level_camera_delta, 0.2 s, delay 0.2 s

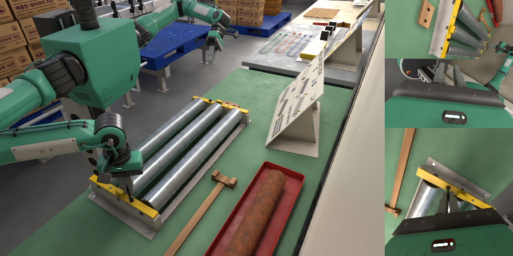R -218 564 483, 0 100 0, -99 0 -10, 5. L 56 464 1154, -30 71 -64, -30 -70 -65, 24. Base. Camera 1517, -4 59 80, 100 6 0

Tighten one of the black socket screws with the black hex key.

R500507502500500500495 L500500500 B500500500
